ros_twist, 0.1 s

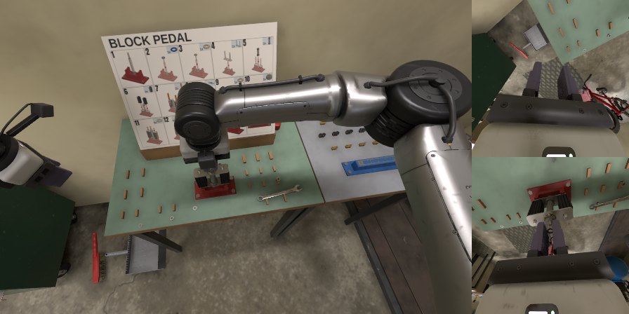R 469 19 168, 0 0 -100, 0 -100 0, 11. L 471 346 203, 13 -11 -99, -65 -76 0, 31. Base. Head -8 60. Camera 226 -10 604, 49 -7 -87, -14 -99 0

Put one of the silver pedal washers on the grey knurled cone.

right_twist: {linear: {x: 0.006, y: 0.004, z: -0.040}, angular: {x: 0.00, y: 0.00, z: 0.00}}
right_gripper: {position: 0.009}
left_twist: {linear: {x: 0.000, y: 0.000, z: 0.000}, angular: {x: 0.00, y: 0.00, z: 0.00}}
left_gripper: {position: 0.031}
cmd_vel: {linear: {x: 0.000, y: 0.000}, angular: {z: 0.00}}
head: {pan: 0.00, tilt: 0.00}
